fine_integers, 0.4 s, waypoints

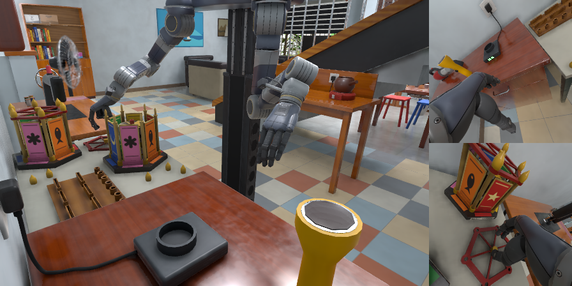R 408 -374 831, 1 -1 -100, 57 -82 1, 34, tips 15 23 124, 24 71 126, 6 72 125, -10 41 66, -22 39 59. L 350 379 894, 0 0 -100, -100 0 0, 96, tips 15 12 123, 21 -106 124, 4 -106 125, -13 -107 122, -28 -104 102. Base. Camera 969 647 1181, -74 -56 -37, -60 80 1
40760,-37376,83063,29874,9261,81,3380,1492,2253,12429,2399,7104,12553,610,7162,12524,-981,4051,6608,-2169,3941,5938,35016,37888,89359,22211,-22202,-34,9600,1511,1200,12309,2107,-10568,12423,401,-10622,12529,-1251,-10690,12154,-2811,-10438,10221,0,0,0

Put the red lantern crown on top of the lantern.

38810,-39449,78910,30305,8149,-45,3375,1504,2233,12431,2396,7074,12549,607,7118,12521,-984,4060,6621,-2142,3944,5901,35023,37885,89340,22207,-22198,-33,9600,1511,1200,12309,2107,-10568,12423,401,-10622,12529,-1251,-10690,12154,-2811,-10438,10221,-8,22,0
